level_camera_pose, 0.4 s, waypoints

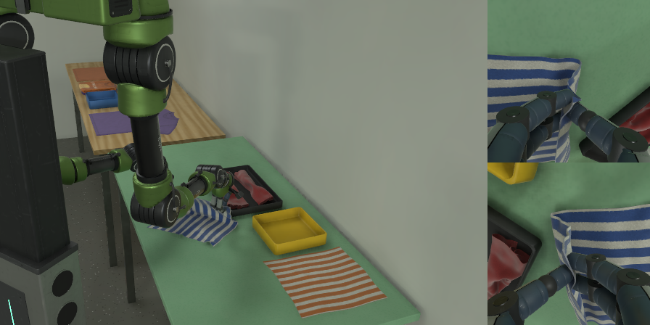R -45 916 1585, 1 93 38, -53 32 -79, 0, tips 0 -4 142, 12 6 145, -12 7 146. L -245 916 1679, 31 93 21, 36 -32 87, 0, tips 0 5 146, 12 -4 148, -12 -5 147. Base. Camera 1014, 1 43 90, 100 -3 0
R489729646501593538447532421000t500500500i500500500m500500500 L439729670531593521536468587000t500500500i500500500m500500500 B500500500

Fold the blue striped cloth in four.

R483736635507589546450543425000t500510495i500491496m500491496 L433736660535589531535457584000t500483491i500515492m500513494
